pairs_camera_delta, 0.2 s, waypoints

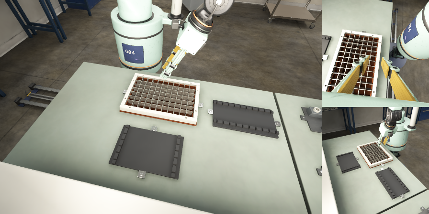R 25 -170 737, -44 48 76, 20 -78 60, 51. Camera 581, 3 -61 -79

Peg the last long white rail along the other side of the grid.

position x=-19 y=+1 z=-49 rotation rx=+0.3 ry=+0.0 rz=+0.6 grip=+29
